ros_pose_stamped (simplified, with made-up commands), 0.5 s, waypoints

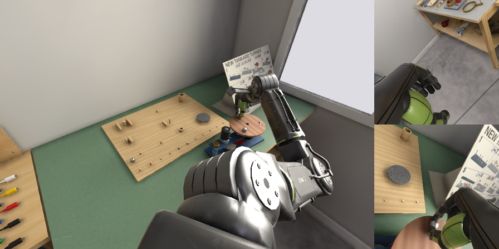R 55 -745 120, -1 0 -100, 44 -90 0, 4, tips 14 33 124, 16 59 125, 7 45 62, -10 43 56, -22 42 51. L 221 532 284, 1 1 -100, -71 -71 -1, 41, tips 15 -19 124, 21 -75 125, 4 -75 125, -13 -75 121, -28 -76 109. Base. Head -70 40. Camera 47 -80 592, 26 -72 -64, -94 -34 0
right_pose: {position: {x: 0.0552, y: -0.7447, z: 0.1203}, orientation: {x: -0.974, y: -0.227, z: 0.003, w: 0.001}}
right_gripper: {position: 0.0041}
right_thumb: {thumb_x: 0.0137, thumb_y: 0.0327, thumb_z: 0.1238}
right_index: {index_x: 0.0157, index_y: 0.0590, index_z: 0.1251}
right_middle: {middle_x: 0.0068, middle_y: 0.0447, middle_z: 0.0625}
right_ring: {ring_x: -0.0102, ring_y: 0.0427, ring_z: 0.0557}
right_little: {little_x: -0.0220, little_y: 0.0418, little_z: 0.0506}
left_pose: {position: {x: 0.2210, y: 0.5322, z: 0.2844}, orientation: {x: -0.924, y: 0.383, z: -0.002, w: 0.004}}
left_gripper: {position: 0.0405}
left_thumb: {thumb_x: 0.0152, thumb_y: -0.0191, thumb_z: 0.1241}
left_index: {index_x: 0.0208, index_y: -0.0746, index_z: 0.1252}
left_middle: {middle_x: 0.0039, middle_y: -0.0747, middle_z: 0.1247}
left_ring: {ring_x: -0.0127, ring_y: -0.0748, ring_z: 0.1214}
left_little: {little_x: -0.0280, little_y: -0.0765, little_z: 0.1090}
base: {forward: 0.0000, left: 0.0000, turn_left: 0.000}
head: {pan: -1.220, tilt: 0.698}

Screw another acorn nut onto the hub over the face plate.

right_pose: {position: {x: 0.0626, y: -0.7277, z: 0.1194}, orientation: {x: -0.965, y: -0.261, z: 0.003, w: 0.001}}
right_gripper: {position: 0.0000}
right_thumb: {thumb_x: 0.0199, thumb_y: 0.0499, thumb_z: 0.1186}
right_index: {index_x: 0.0180, index_y: 0.0439, index_z: 0.1195}
right_middle: {middle_x: 0.0068, middle_y: 0.0448, middle_z: 0.0625}
right_ring: {ring_x: -0.0103, ring_y: 0.0430, ring_z: 0.0553}
right_little: {little_x: -0.0216, little_y: 0.0418, little_z: 0.0507}
left_pose: {position: {x: 0.2210, y: 0.5325, z: 0.2843}, orientation: {x: -0.924, y: 0.383, z: -0.002, w: 0.003}}
left_gripper: {position: 0.0404}
left_thumb: {thumb_x: 0.0152, thumb_y: -0.0192, thumb_z: 0.1241}
left_index: {index_x: 0.0211, index_y: -0.0748, index_z: 0.1250}
left_ring: {ring_x: -0.0125, ring_y: -0.0746, ring_z: 0.1211}
left_little: {little_x: -0.0279, little_y: -0.0765, little_z: 0.1090}
